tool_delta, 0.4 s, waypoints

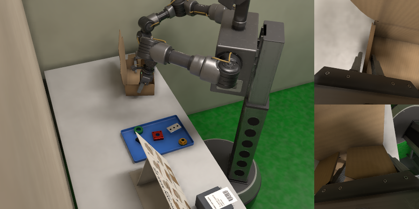R -60 1351 1792, 3 87 -49, 100 -3 2, 104. L -88 1322 1574, -36 93 -10, -3 10 99, 26. Base. Camera 1370, 1 68 74, 100 -1 0

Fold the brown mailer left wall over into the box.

R503503508496500501501 L519477438484502499474 B500500500
